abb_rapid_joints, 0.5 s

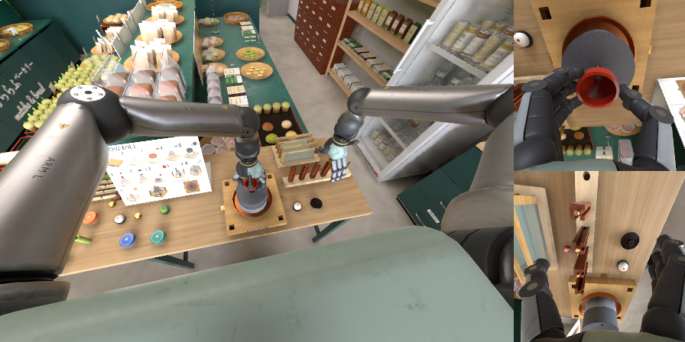R joints 100 59 -124 97 -64 2 -62, 498 -402 189, -1 0 -100, -99 -17 1, 126, tips 0 -81 141, 23 81 143, 0 80 143, -23 79 143. L joints 92 1 -109 90 -70 2 78, 464 -56 200, -1 -1 -100, 18 98 -1, 52, tips 0 33 145, 23 -29 146, 0 -36 147, -23 -29 146. Torso joints 930. Base. Camera 125 -17 804, 54 -10 -84, -19 -98 0
T_ROB_R: MoveAbsJ [100.3,58.8,-124.4,97.1,-64.4,2.1,-62.5], vmax, fine, tool0;
T_ROB_R: g_MoveTo 126.1;
T_ROB_R: Set_thumb [0.0,-81.1,141.5];
T_ROB_R: Set_index [23.0,80.6,142.8];
T_ROB_R: Set_middle [0.0,79.6,143.2];
T_ROB_R: Set_ring [-23.0,79.5,143.2];
T_ROB_L: MoveAbsJ [91.6,1.2,-109.5,89.6,-69.8,2.1,78.2], vmax, fine, tool0;
T_ROB_L: g_MoveTo 52.3;
T_ROB_L: Set_thumb [0.0,33.5,144.6];
T_ROB_L: Set_index [23.0,-28.7,146.0];
T_ROB_L: Set_middle [0.0,-36.5,146.7];
T_ROB_L: Set_ring [-23.0,-28.5,145.9];
Set_torso [930.3];
Set_base [0.0,0.0,0.0];

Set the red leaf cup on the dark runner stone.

T_ROB_R: Set_thumb [0.0,-81.3,141.4];
T_ROB_R: Set_index [23.0,81.2,142.4];
T_ROB_R: Set_middle [0.0,79.7,143.1];
T_ROB_R: Set_ring [-23.0,80.0,143.7];
T_ROB_L: MoveAbsJ [90.5,1.2,-110.0,88.8,-68.8,1.4,77.5], vmax, fine, tool0;
T_ROB_L: g_MoveTo 37.6;
T_ROB_L: Set_thumb [0.0,23.5,142.7];
T_ROB_L: Set_index [23.0,-27.2,145.6];
T_ROB_L: Set_middle [0.0,-23.5,144.7];
T_ROB_L: Set_ring [-23.0,-26.2,145.6];
